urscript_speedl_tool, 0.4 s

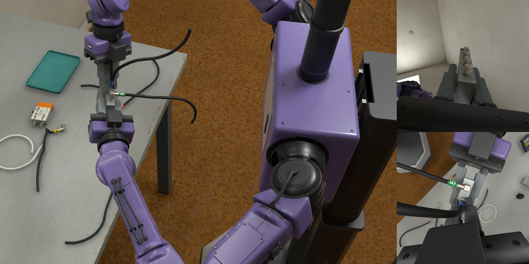R -174 896 859, -6 96 -29, -73 -24 -64, 11. L -180 940 855, -20 0 98, -95 -26 -19, 24. Camera 2049, 3 78 63, 100 -4 0

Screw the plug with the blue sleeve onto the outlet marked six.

speedl(in_tool([0.001, -0.008, 0.000, -0.22, 0.00, 0.69]), a=5) # right
rq_move(254) # right
speedl(in_tool([0.000, 0.000, 0.000, 0.00, 0.00, 0.00]), a=5) # left
rq_move(254) # left
